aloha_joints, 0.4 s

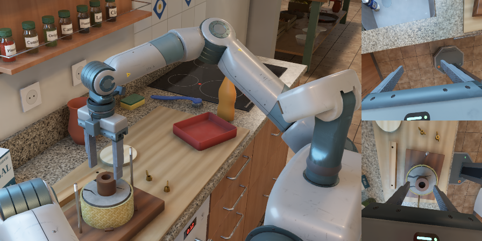R joints 123 11 -110 87 -57 80 -17, 594 9 1105, 0 0 -100, -100 9 0, 80. L joints 23 122 -5 126 126 -89 28, 329 475 1152, 0 0 -100, 0 -100 0, 128. Torso joints 667. Base. Camera -48 758 1779, 43 -77 -48, -87 -50 2
[0.397, 2.122, -0.080, 2.194, 2.190, -1.550, 0.482, 1.00, 2.138, 0.198, -1.917, 1.524, -1.003, 1.402, -0.304, 0.63, 0.667, 0.000, 0.000, 0.000]

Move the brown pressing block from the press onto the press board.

[0.397, 2.122, -0.079, 2.194, 2.190, -1.550, 0.482, 1.00, 2.127, 0.198, -1.922, 1.535, -1.013, 1.388, -0.297, 0.63, 0.667, 0.000, 0.000, 0.000]
